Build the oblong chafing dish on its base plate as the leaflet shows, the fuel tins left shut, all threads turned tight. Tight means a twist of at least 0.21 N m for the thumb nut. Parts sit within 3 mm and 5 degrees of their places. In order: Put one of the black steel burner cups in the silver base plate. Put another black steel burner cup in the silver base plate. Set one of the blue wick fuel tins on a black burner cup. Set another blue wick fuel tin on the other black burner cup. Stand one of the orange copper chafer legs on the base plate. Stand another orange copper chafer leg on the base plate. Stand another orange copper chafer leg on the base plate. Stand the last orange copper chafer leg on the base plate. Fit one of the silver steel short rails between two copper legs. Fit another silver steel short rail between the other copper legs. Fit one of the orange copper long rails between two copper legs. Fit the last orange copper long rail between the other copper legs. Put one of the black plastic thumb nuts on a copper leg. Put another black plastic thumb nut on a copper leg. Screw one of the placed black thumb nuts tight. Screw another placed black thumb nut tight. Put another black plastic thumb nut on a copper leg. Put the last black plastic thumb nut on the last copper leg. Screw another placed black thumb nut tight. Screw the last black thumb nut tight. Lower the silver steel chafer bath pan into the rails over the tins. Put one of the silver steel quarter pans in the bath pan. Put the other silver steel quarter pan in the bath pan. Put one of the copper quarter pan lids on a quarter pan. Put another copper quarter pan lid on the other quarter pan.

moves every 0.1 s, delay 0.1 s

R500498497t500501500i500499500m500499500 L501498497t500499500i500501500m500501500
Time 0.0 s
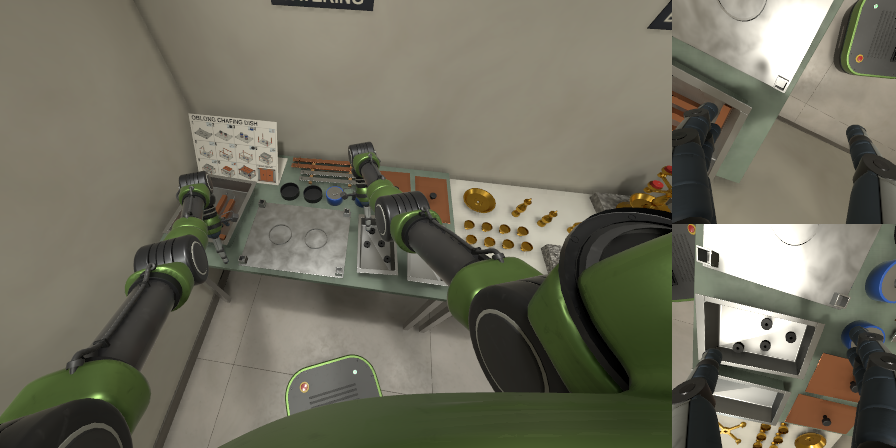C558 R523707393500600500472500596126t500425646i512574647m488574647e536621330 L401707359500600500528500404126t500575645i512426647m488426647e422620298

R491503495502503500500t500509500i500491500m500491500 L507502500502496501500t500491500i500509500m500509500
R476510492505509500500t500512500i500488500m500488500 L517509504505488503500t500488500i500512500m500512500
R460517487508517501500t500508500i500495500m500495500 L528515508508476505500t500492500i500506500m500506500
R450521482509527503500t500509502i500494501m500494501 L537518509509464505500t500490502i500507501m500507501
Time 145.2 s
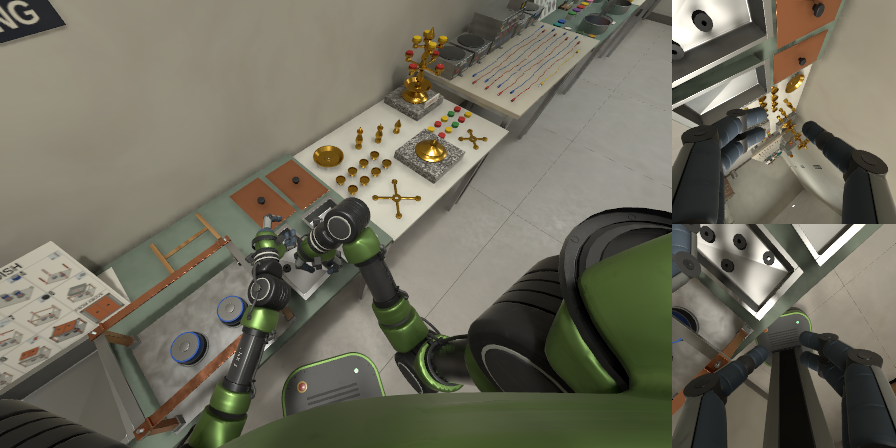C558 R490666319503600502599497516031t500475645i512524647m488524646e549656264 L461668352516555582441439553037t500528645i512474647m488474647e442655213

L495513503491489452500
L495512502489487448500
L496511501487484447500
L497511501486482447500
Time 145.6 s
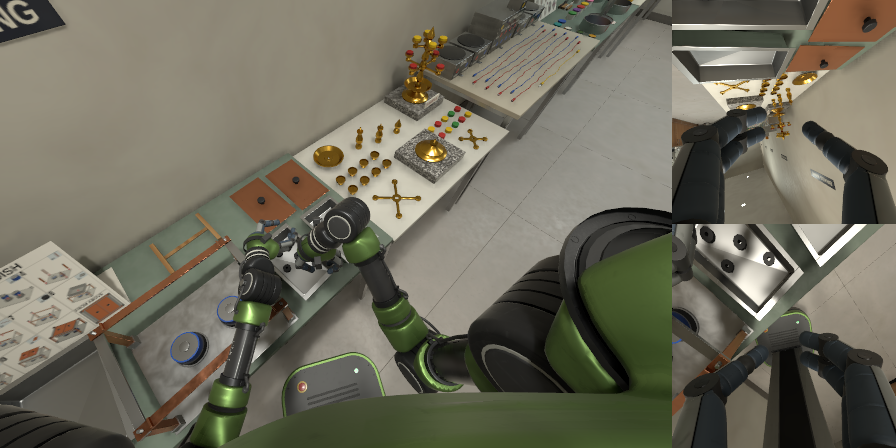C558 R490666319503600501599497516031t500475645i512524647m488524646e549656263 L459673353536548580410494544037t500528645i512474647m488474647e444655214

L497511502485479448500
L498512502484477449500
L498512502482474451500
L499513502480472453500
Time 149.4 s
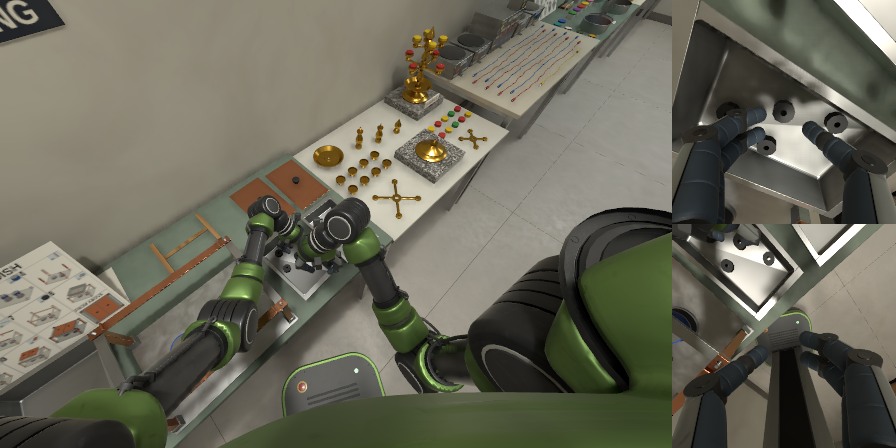C558 R490666319503600501599497516031t500475645i512524647m488524646e549656263 L463722357500600500597500475037t500528645i512474647m488474647e446643277

L500524498
L500513498
hold
hold
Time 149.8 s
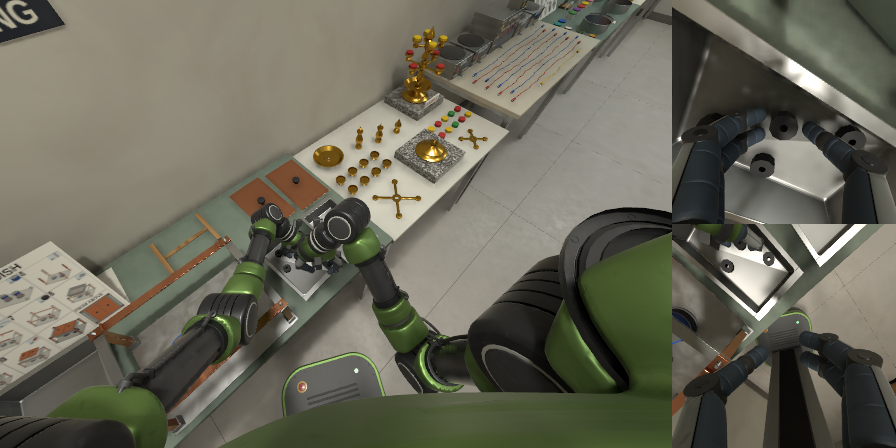C558 R490666319503600501599497516031t500475645i512524647m488524646e549656263 L463727357500600500597500475037t500528645i512474647m488474647e446642279

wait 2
Rt500497501i500503500m500503501 Lt500492500i500508500m500508500
Lt500499500i500501500m500501500
Rm500503500 Lt500494499i500505499m500505499
Rt500499500 Lt500496500i500505500m500505500
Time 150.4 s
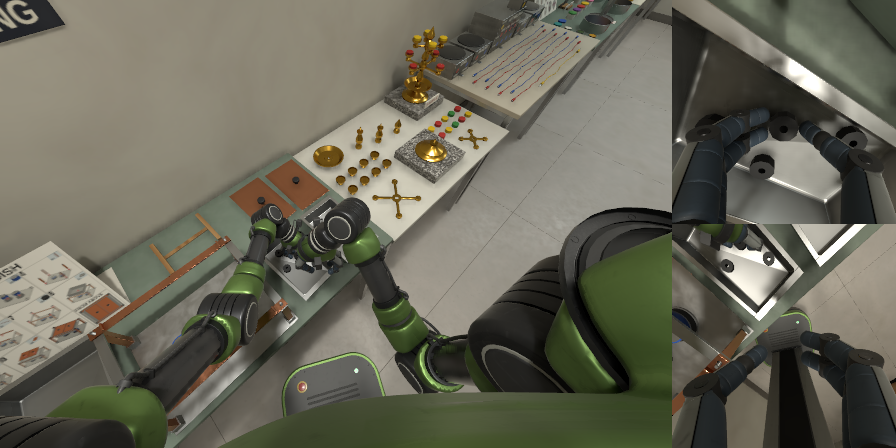C558 R490666319503600501599497516036t500473646i512526647m488526647e549656263 L463727357500600500597500475030t500524645i512477646m488477646e446642279

Li500505500m500505500
Lt500497501m500504501
Lt500499500i500501500m500501500
Lt500493497i500505498m500505498
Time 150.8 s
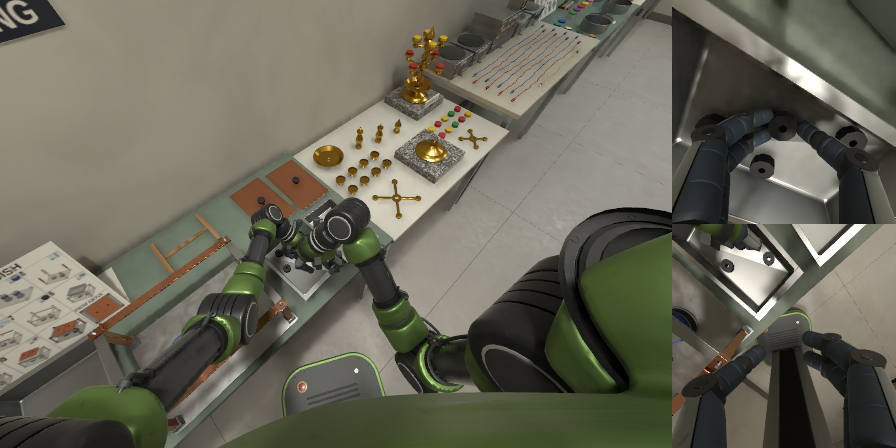C558 R490666319503600501599497516037t500473646i512527647m488527647e549656263 L463727357500600500597500475023t500521646i512481647m488481647e446642279

Lt500487494i500510496m500510496
Lt500485494i500512496m500512496
L500491500m500511496
L500477500i500512496m500512496
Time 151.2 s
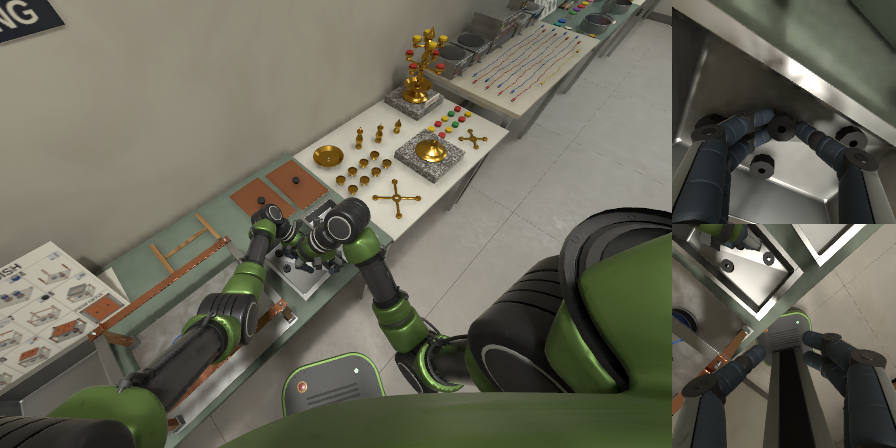C558 R490666319503600501599497516037t500473646i512527647m488527647e549656263 L463726357500600500597500475020t500519644i512481646m488482646e446642279

L500462499500498500500
L500450499500495500500
L500439498500490500500
L500428499500483500500
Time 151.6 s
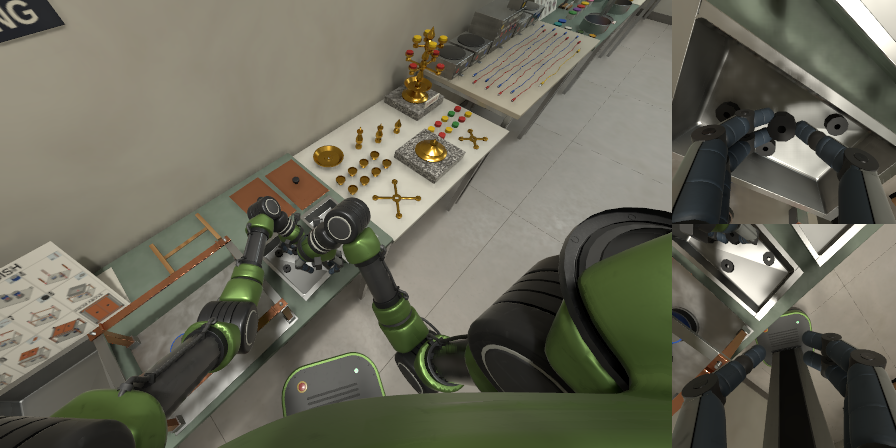C558 R490666319503600501599497516037t500473646i512527647m488527647e549656263 L463712357500600501598500480020t500519644i512482646m488482646e446645274

L500421498499477500500
L501417499499474500500
L501421498500475500500
L501429498500478500500
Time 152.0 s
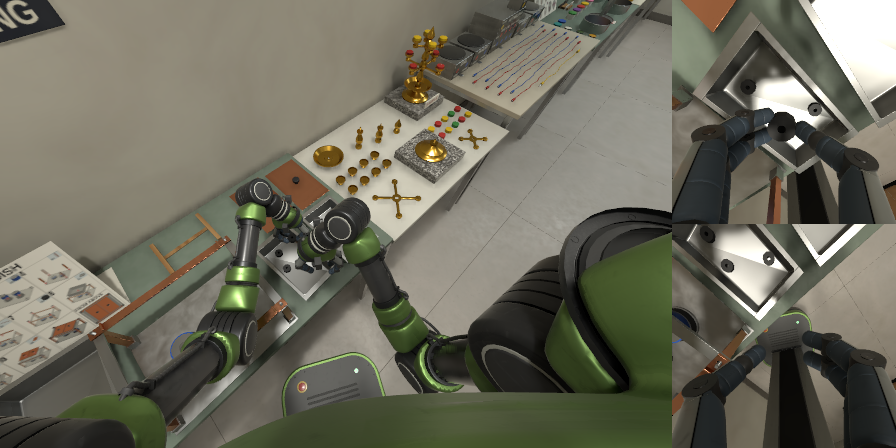C558 R490666319503600501599497516037t500473646i512527647m488527647e549656263 L463684357500600501600500509020t500519644i512482646m488482646e446647271

L501446498500484499500
L500468499
L500485499
L500495499500498500500
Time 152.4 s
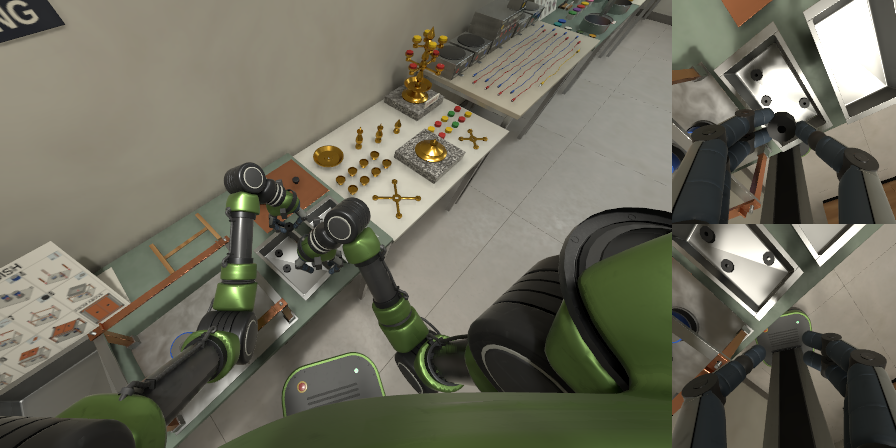C558 R490666319503600501599497516037t500473646i512527647m488527647e549656263 L463673357500600500598499519020t500519644i512482646m488482646e446646272

hold
hold
B500500501
B499502508
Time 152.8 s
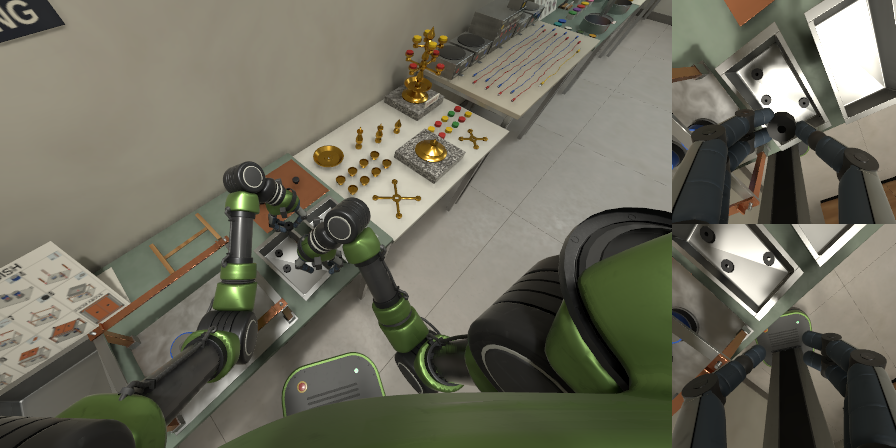C558 R490666319503600501599497516037t500473646i512527647m488527647e549656263 L463673357500600500598500520020t500519644i512482646m488482646e446646271

B498507520
B496512535
B495515548
B494518558
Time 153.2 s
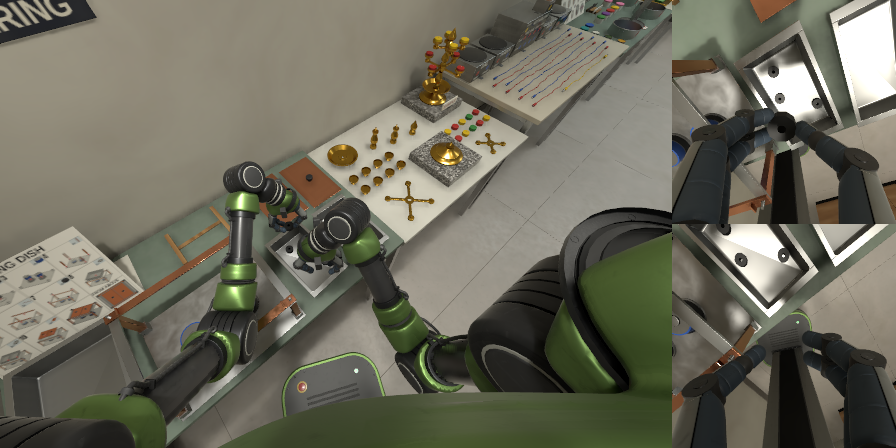C558 R490666319503600501599497516037t500473646i512527647m488527647e550656262 L463673356500600500598500520020t500519644i512482646m488482646e447646273

B493521566
B492523571
B491523572
B491522570
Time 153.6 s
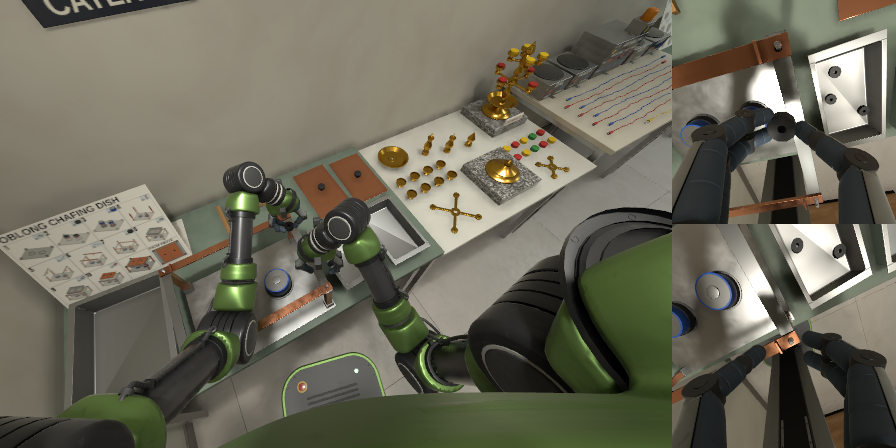C558 R490666319503600501599497516037t500473646i512527647m488527647e550656262 L464673356500600500598500520020t500519644i512482646m488482646e446646271

B492520565
B494517557
B495514546
B496511534
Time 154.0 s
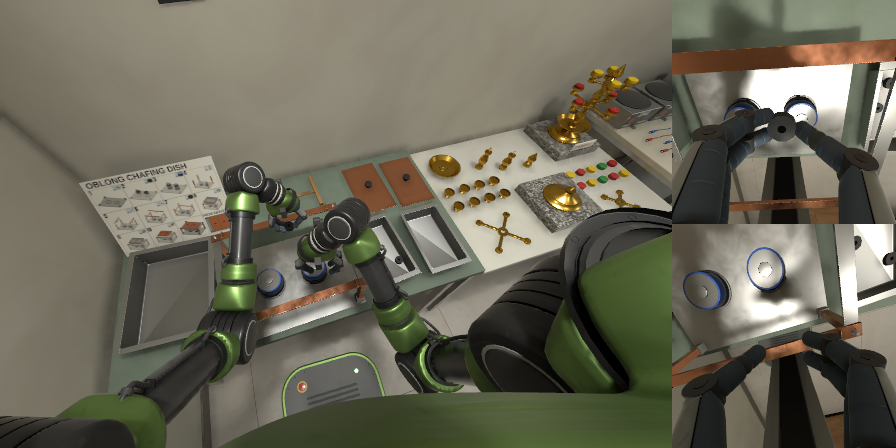C558 R490666319503600502599497516037t500473646i512527647m488527647e551656263 L464673357501600501598499520020t500519644i512482646m488482646e448646273

B498506520
hold
hold
hold
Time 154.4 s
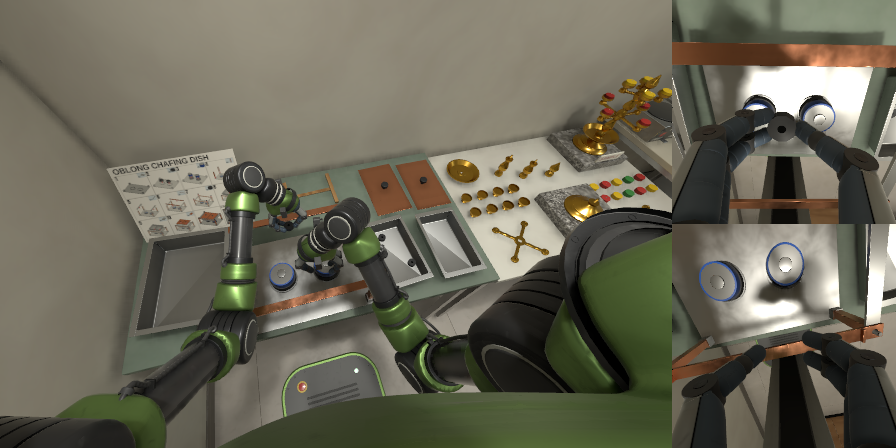C558 R490666319503600502599497516037t500473646i512527647m488527647e550656263 L464673357501600500598499520020t500519644i512482646m488482646e446646272

hold
hold
hold
R513502507500504500500
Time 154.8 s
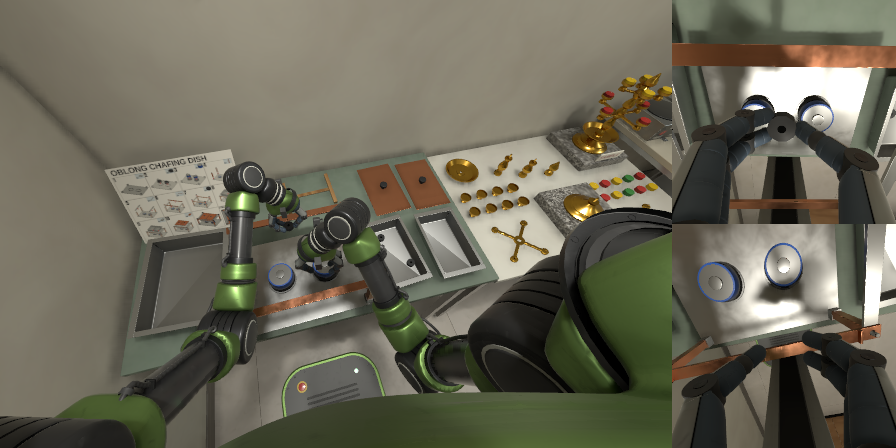C558 R490666319503600501599497516037t500473646i512527647m488527647e549656263 L463673357500600500598500520020t500519644i512482646m488482646e446646271

R530505517501510501500
R549510528501521502500
R562513535502532503500
R569516539503540503500
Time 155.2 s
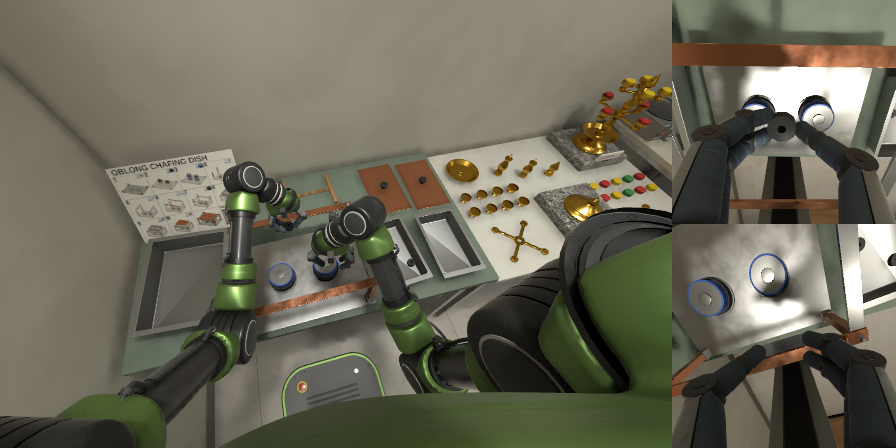C558 R502668327501600501600499497037t500473646i512527647m488527647e552657259 L463673357500600500598500520020t500519644i512482646m488482646e446646271

R572518541503545503500
R571524541502545503500
R569530542501544502500
R563541541500541501500
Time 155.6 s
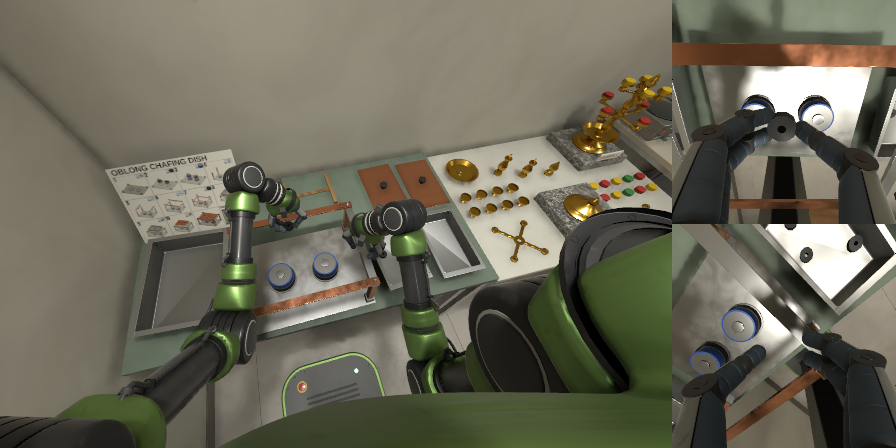C558 R524676341498600503587503450037t500473646i512527647m488527647e553656253 L463673357500600500598500520020t500519644i512482646m488482646e446646272

R555550541499537500500
R544561538499532499500
R534567534498527498500 Lt500488496i500513495m500513495
R523566528499520498500
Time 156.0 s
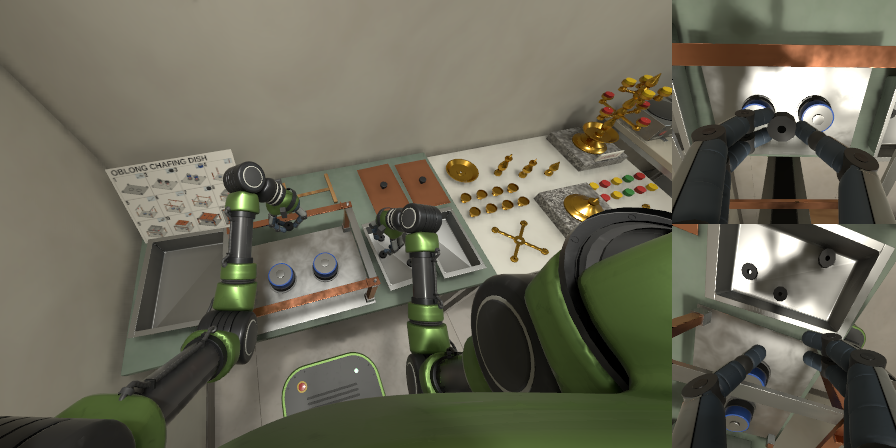C558 R541697356498600500559501419037t500473646i512527647m488527647e552656255 L463673357500600500598500520020t500519644i512482646m488482646e446646271

R514557522499514498500
R507539514500508498500
hold
hold
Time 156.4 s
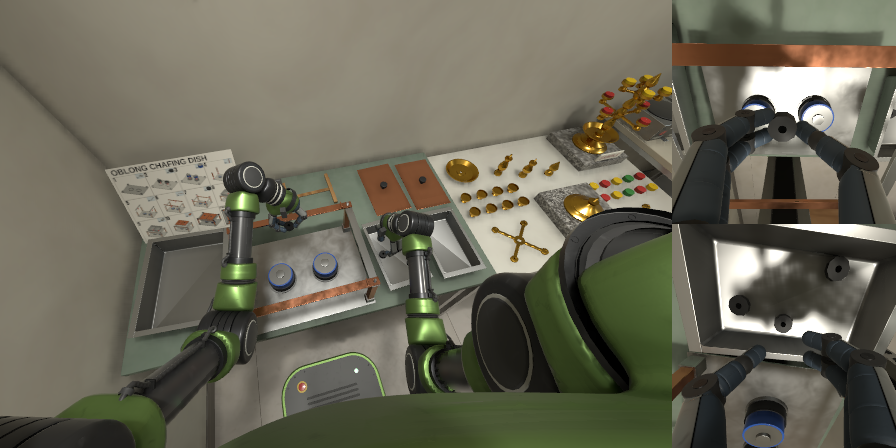C558 R543709360500600499552499414037t500473646i512527647m488527647e552657259 L463673357500600500598500520020t500519644i512482646m488482646e446646271

R500502500501501500500
R500500499
hold
hold
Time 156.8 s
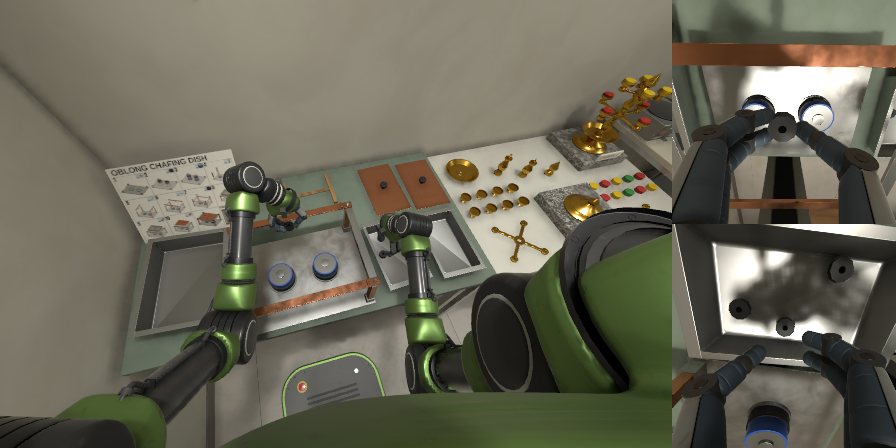C558 R543709361500600500551500414037t500473646i512527647m488527647e552657259 L463673357500600500598500520020t500519644i512482646m488482646e446646271

R500516499
R501532499
R501543499
R501543499
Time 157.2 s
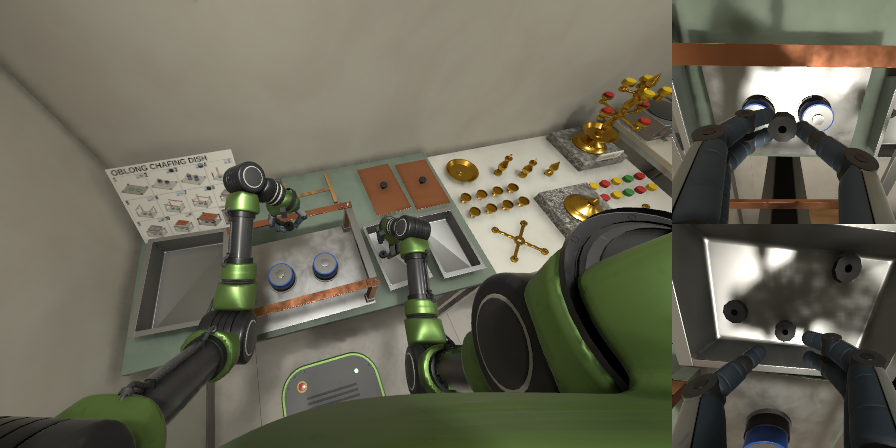C558 R544719361500600500551500414037t500473646i512527647m488527647e552657259 L463673357500600500598500520020t500519644i512482646m488482646e446646271

R500534499
R500523499
R499512499
hold
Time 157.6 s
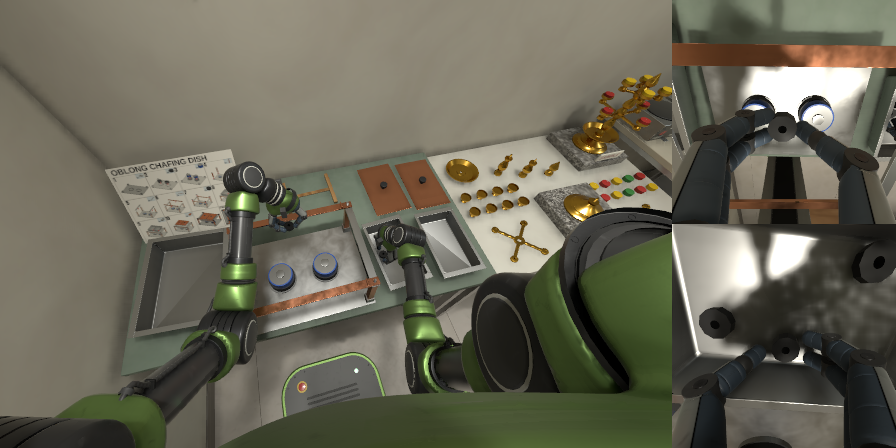C558 R544727361500600500551500414037t500473646i512527647m488527647e552657260 L463673357500600500598500520020t500519644i512482646m488482646e446646271

R500502499
R500500499
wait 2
Rt500509500i500491500m500492500
Rt500503500i500498500m500499500
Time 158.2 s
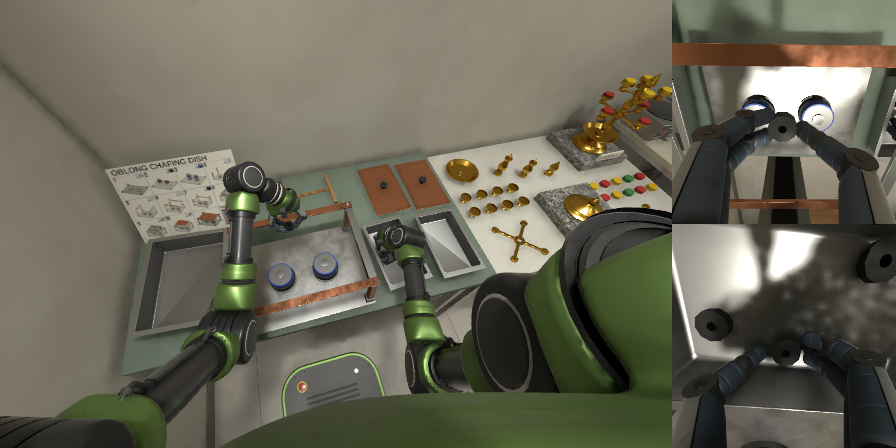C558 R544727361500600500551500414037t500473646i512527647m488527647e552657260 L463673357500600500598500520020t500519644i512482646m488482646e446646271

Rt500508498i500494499m500495499
Rt500506500i500494500m500495500
Rt500505500i500495500m500495500
Rt500499500i500501500
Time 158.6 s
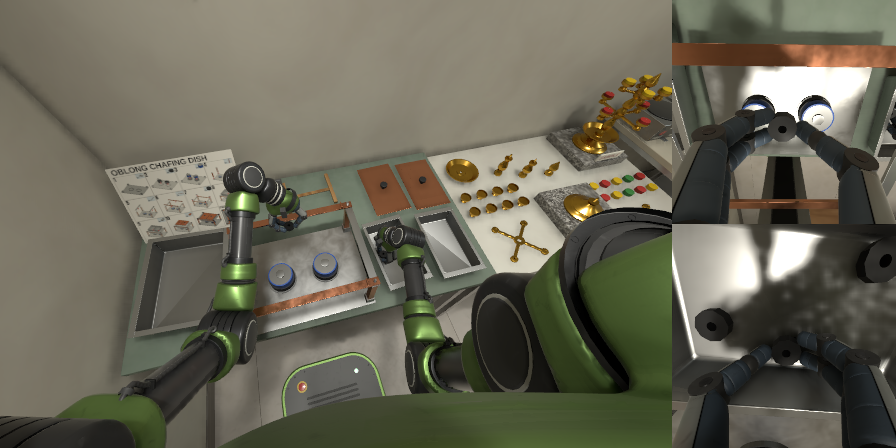C558 R544727361500600500551500414023t500481645i512520647m488521646e552657260 L463673357500600500598500520020t500519644i512482646m488482646e446646271

Rt500503499i500497499m500499500
Rt500509496i500492497m500495498
Rt500515494i500488496m500491497
Rt500512496i500490497m500492497
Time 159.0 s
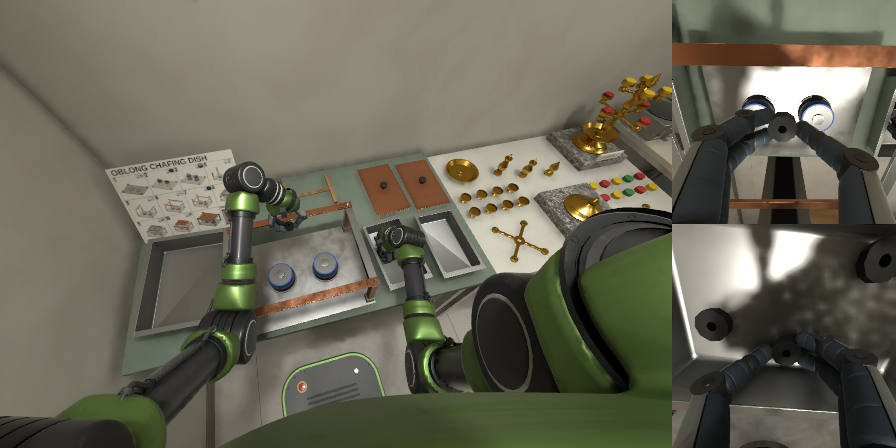C558 R544727361500600500551500414021t500482645i512520647m488520646e552657260 L463673357500600500598500520020t500519644i512482646m488482646e446646271

R500493499t500510497
R500483499
R500473499
R500468499
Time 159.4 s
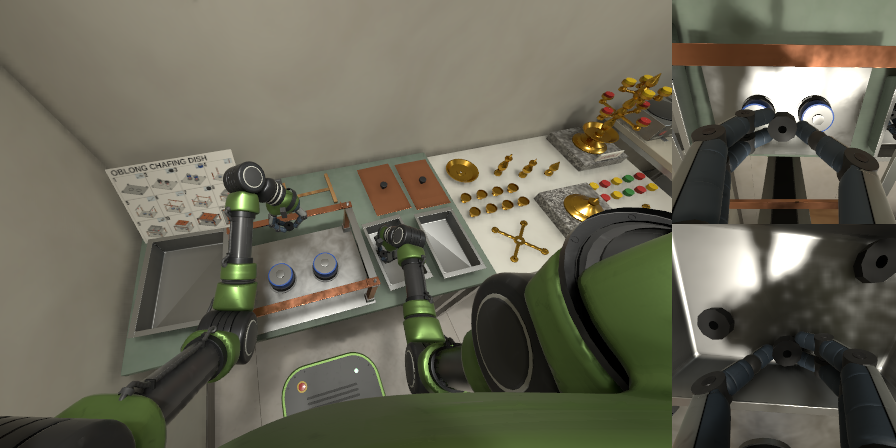C558 R544724361500600500551500414020t500482645i512519647m488519646e552657259 L463673357500600500598500520020t500519644i512482646m488482646e446646271

R499471499
R499481499
hold
hold
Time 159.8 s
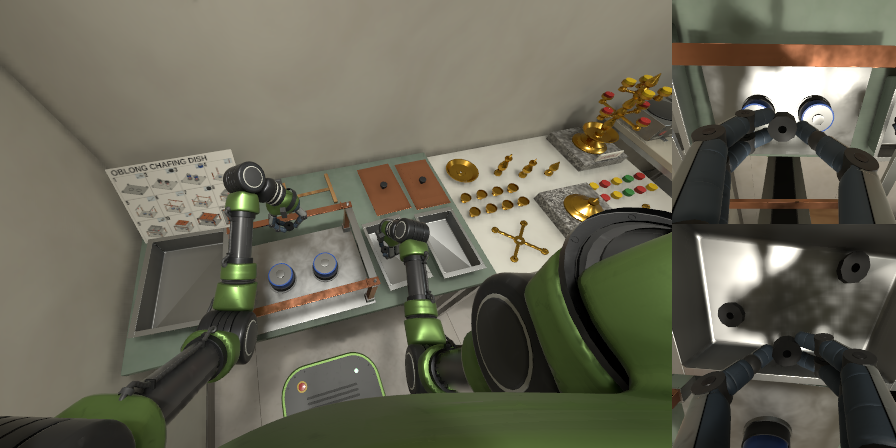C558 R544716361500600500551500414020t500482645i512519647m488519646e552657259 L463673357500600500598500520020t500519644i512482646m488482646e446646271

hold
R500499499
hold
R500495499e500496501 L500495499e500495501
R500488499e500488501 L500487499e500488501
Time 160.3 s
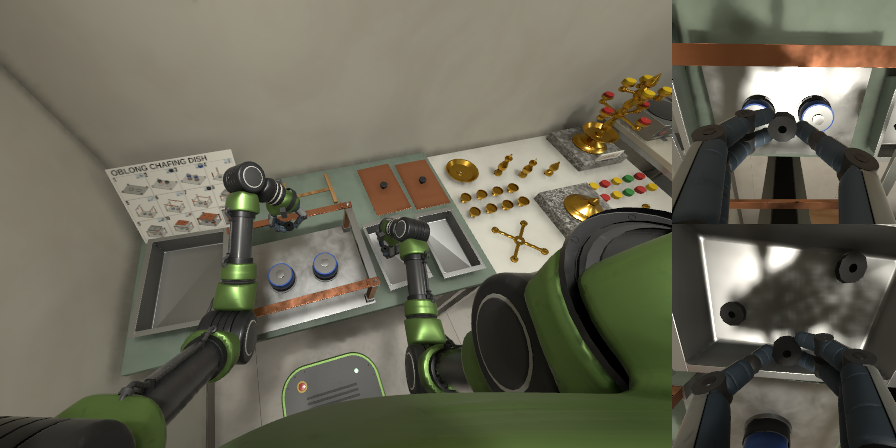C558 R544716361500600500551500414020t500482645i512519646m488519646e552657259 L463673357500600500598500520020t500519644i512482646m488482646e446647271

R500478499e500480501 L500478499e500479501
R500470499e500475501 L500470499e500474502
R500467498e500473501 L500467498e500472503
R500467498e500473501 L499467498e500472502
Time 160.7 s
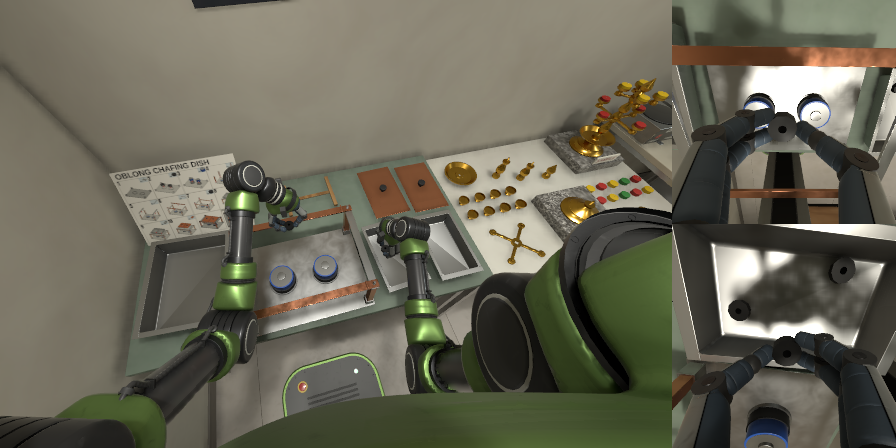C558 R544715361500600500551500414020t500482645i512519646m488519646e552657259 L463672357500600500598500520020t500519644i512482646m488482646e446646272

R500470499e500473501 L499471499e500472501
R500472500e500473501 L499473499e500472501
R500473500e500473501 L500473499e500472501
R499473499e500473501 L500473499e500472501
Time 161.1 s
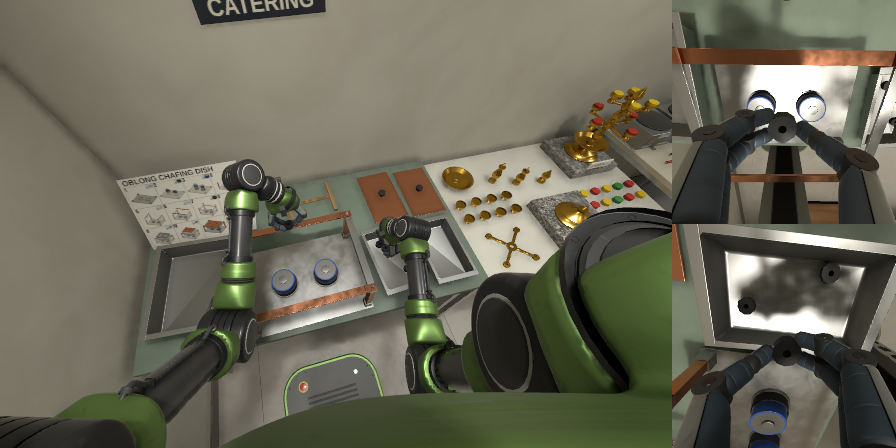C558 R544714361500600500551500414020t500482645i512519647m488519646e552657259 L463671357500600500598500520020t500519644i512482646m488482646e446646272

R499476499e500473501 L500476498e500473499
R499483499e500477501 L500483498e500478499
R500491499
hold
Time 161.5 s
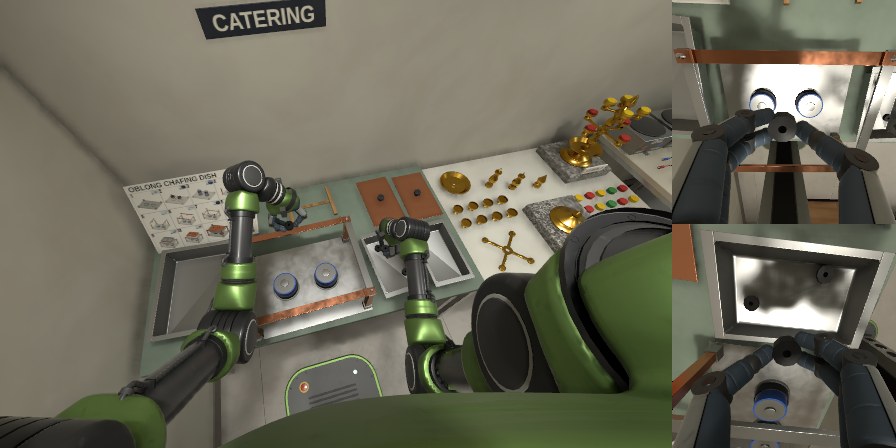C558 R544716361500600500551500414020t500482645i512519646m488519646e552657259 L463673357500600500598500520020t500519644i512482646m488482646e446647271

hold
R500499499
hold
L499499499
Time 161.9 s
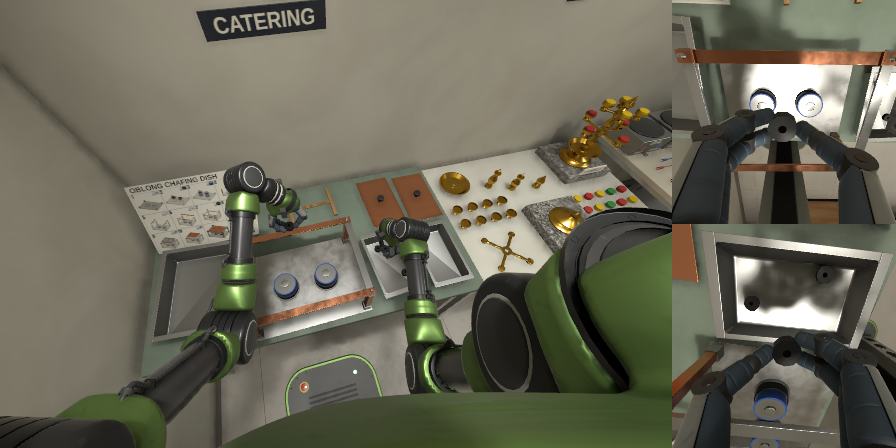C558 R544716361500600500551500414020t500482645i512519646m488519646e552656259 L463673357500600500598500520020t500519644i512482646m488482646e446646271

R498497500 L496500499500499500500
R490492507 L484506500500494500500
R480484516500499499500 L469513502500487501500i500511497
R468476526500497499500 L452521503500477501500
R458469534500495499500 L438526505500469502500
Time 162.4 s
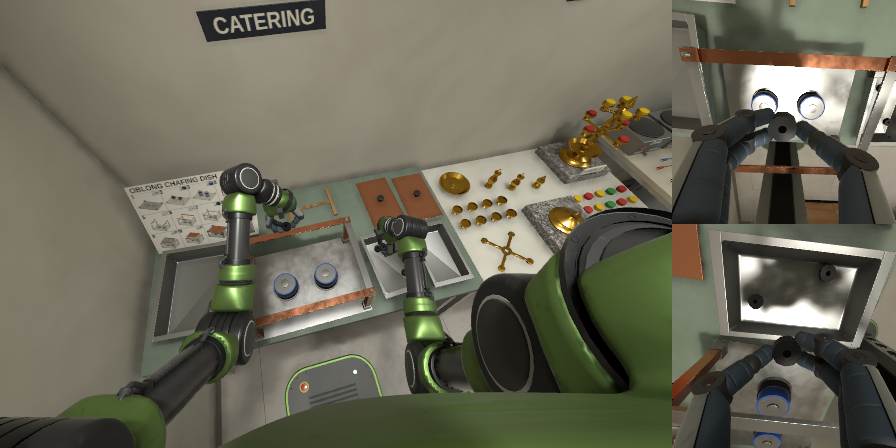C558 R540713364500600500551500414020t500482645i512519646m488519646e552656263 L457676357500600500596500528020t500519644i512482646m488482646e443647270

R452465540500494499500 L430530505500465502500
R449464542500493499500 L427531505500463503500
R447467542500493499500 L426531505500462503500
R448472539499494499500 L428531504500463503500
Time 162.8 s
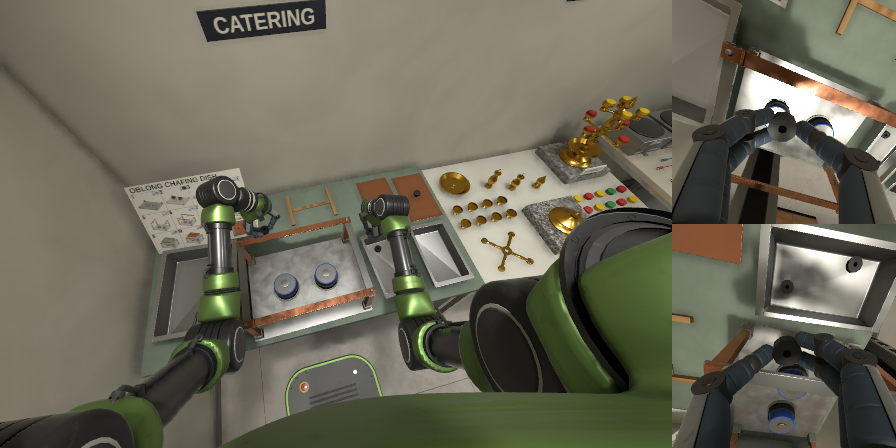C558 R525703376502600500557499418020t500482645i512519646m488519646e548654279 L436685359498600499578502563020t500519644i512482646m488482646e438649265

R453479534499495499500 L436527504500468503500
R461485527499497499500 L447522503500476502500
R475491516 L466513502500485502500
hold
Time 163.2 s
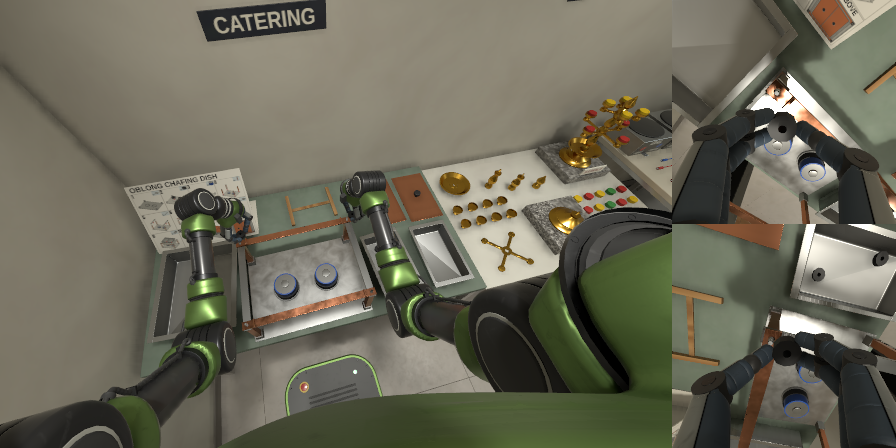C558 R509696387504600499561497421020t500482645i512519646m488519646e543650291 L415695360496600497551504586020t500519644i512482646m488482646e435649264

L495501499
hold
R501499499
Li500512496m500512496
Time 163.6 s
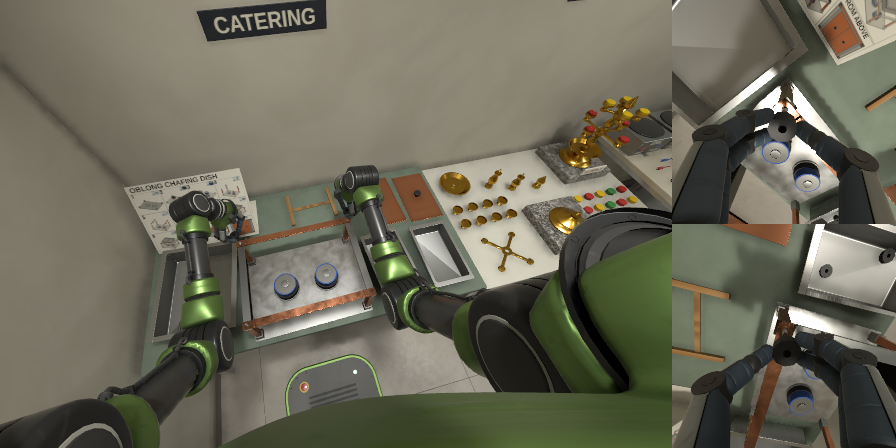C558 R508696388504600499561497421020t500482645i512519646m488519646e542650292 L413695360496600497549505587020t500519644i512482646m488482646e434649264

hold
R500503500 L500503499
R500515500 L501515499501500500500
R501526500 L502526499502500500500
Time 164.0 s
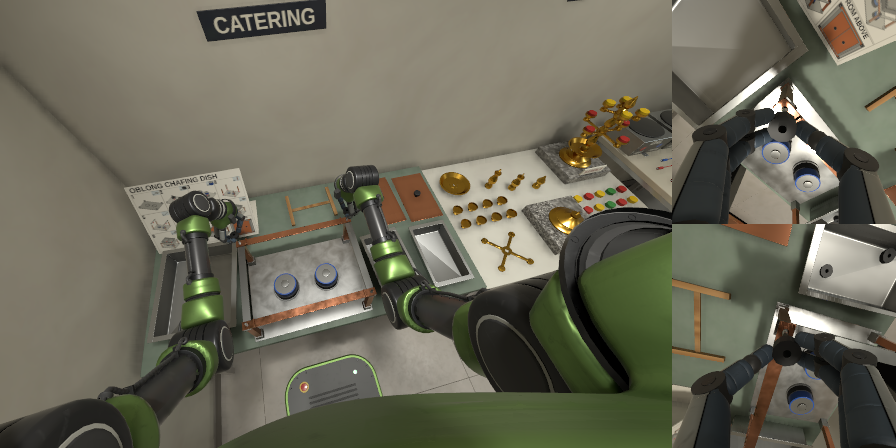C558 R508697388504600499561497421020t500482645i512519646m488519646e542650292 L413697360496600497549505587020t500519644i512482646m488482646e434649264

R501525499501499500500 L502526499
R501518499 L501518499
R500511499 L500511499
R500507499 L500507499
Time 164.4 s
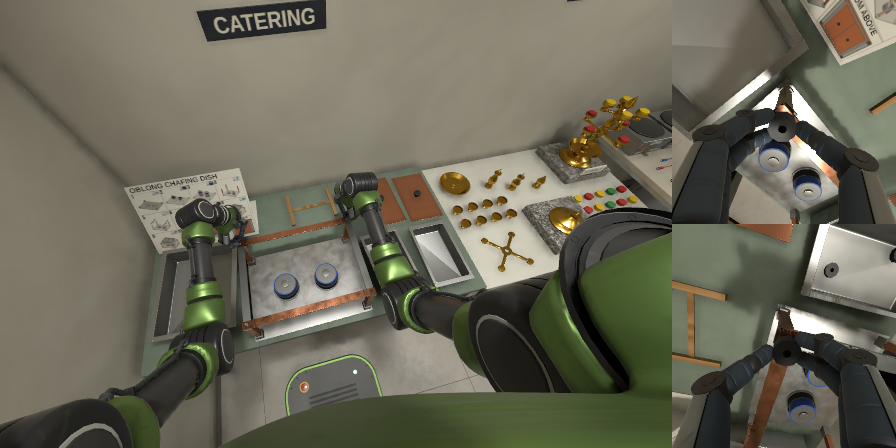C558 R508704389504600499562497422020t500482645i512519646m488519646e542650292 L413704360496600499549503587020t500519644i512482646m488482646e435649263

Ri500490497m500491497
Rt500512496i500488496m500490497 L500502499
R500500500t500509497i500490497m500492497
Rt500510497m500491497
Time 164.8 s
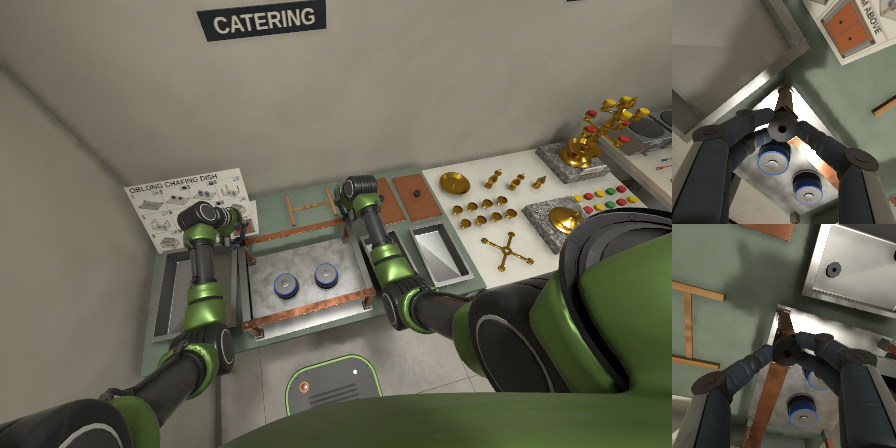C558 R508705389504600500562497422020t500482645i512519647m488519646e542650292 L413705360496600499549503587020t500519644i512482646m488482646e435649263

Rt500509497m500492497
Rt500510497m500491497 Lm500511496
Rt500505499i500495499m500496499 Lt500494498i500506498m500505498
Rt500499500i500501500m500501500 Lt500501500i500499500m500499500
Rt500498500i500502500m500502500 Lt500502500i500498500m500498500
Rt500497500i500503500m500503500 Lt500503500i500497500m500497500
Rt500497500i500503500m500503500
hold
Lt500499500
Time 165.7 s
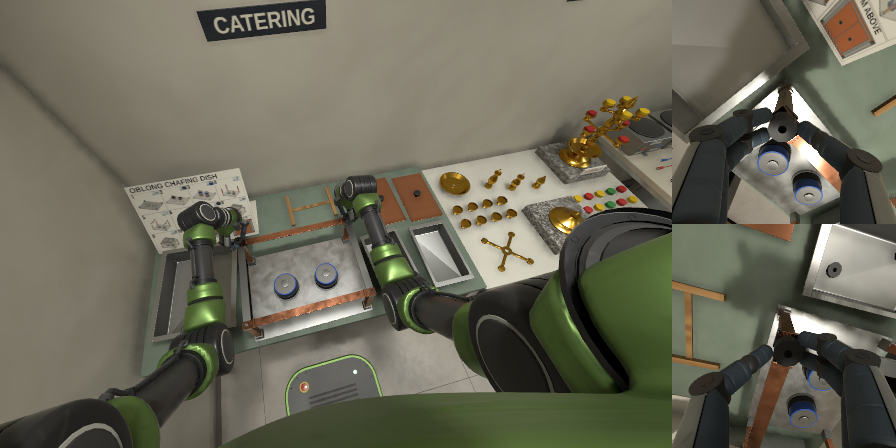C558 R508706389504600500562497422027t500479645i512523647m488523646e542650292 L413705360496600499549503587026t500523645i512479646m488479646e435649263

Rt500498500 Lt500499500
R501493498t500498500m500499500 L501493499
R501483498t500498500 L501483499t500501500i500498500m500499500
R501480499m500500501 L501480499
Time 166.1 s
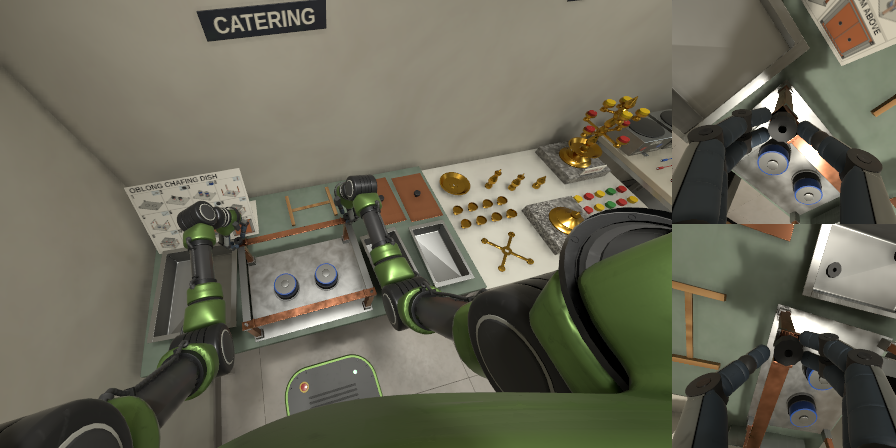C558 R508703388504600500562498422030t500476645i512524647m488523646e542650292 L413702360495600499549503587027t500522645i512478646m488478646e435649263

hold
Rt500499500 Lt500501501m500499500
R500497499 L500497499t500501501
hold
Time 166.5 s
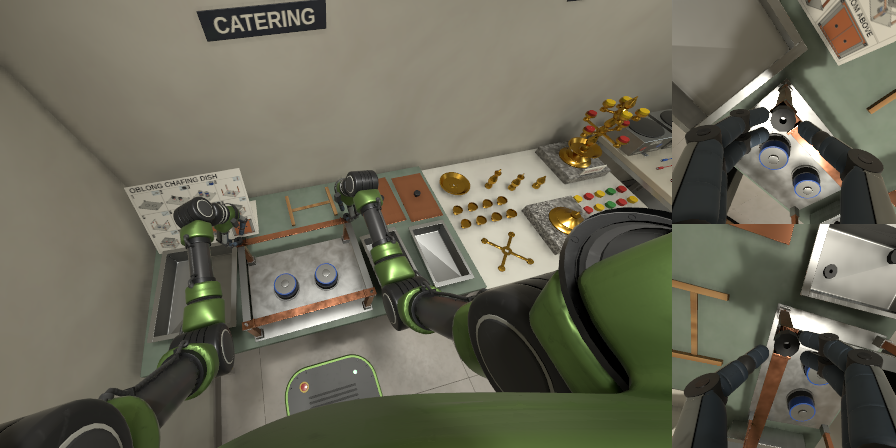C558 R508700389504600500562497422032t500475645i512524647m488524647e542650292 L413700360496600499549503587030t500524645i512477646m488477646e435649263

Lt500501500
hold
hold
L501499498
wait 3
R500500499500500502500t500504501i500494500m500494500 L501499500501500497500t500496500i500505500m500504500
